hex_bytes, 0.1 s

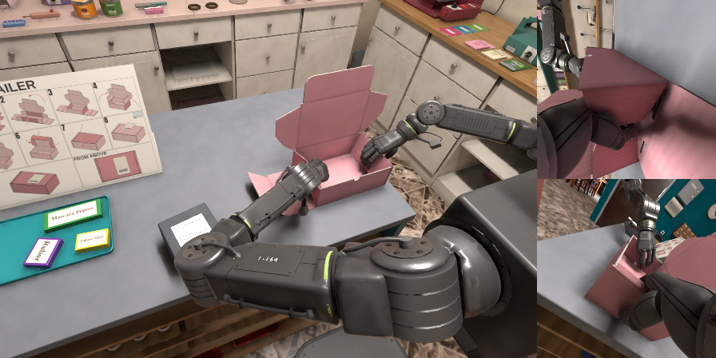R 361 653 653, -12 99 -4, -95 -13 -29, 18, tips 13 36 101, 17 65 105, 3 67 105, -11 69 102, -23 69 92. L 152 663 602, -25 73 63, -93 0 -38, 0, tips 13 -35 103, 18 -45 105, 3 -42 105, -11 -39 102, -23 -39 92. Base. Camera 685, 4 75 66, 100 -5 0

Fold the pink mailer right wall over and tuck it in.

800800800800800800F988008008008008008008008008007FF7F3801800800800800800800800800800FFF800800800800800800800800800800800800800800800800800800
